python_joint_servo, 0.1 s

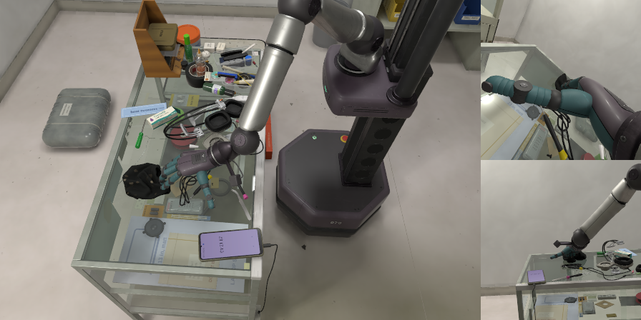R joints -37 56 19 82 70 -41 -59, 577 451 774, 33 7 -94, 92 20 34, 94, tips 119 -3 46, 21 106 124, 4 106 125, -12 102 122, -29 103 103. Torso joints 566. Camera 385 966 1631, 3 -58 -81, -100 -6 0
arm.servo_j([-0.640, 0.980, 0.330, 1.428, 1.225, -0.712, -1.023])
arm.gripper.move(0.094)
arm.move_thumb(0.119, -0.003, 0.046)
arm.move_index(0.021, 0.106, 0.124)
arm.move_middle(0.004, 0.106, 0.125)
arm.move_ring(-0.012, 0.102, 0.122)
arm.move_little(-0.029, 0.103, 0.103)
torso.move(0.566)

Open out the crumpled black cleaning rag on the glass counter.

arm.servo_j([-0.646, 1.036, 0.317, 1.408, 1.168, -0.713, -0.963])
arm.move_little(-0.028, 0.104, 0.102)
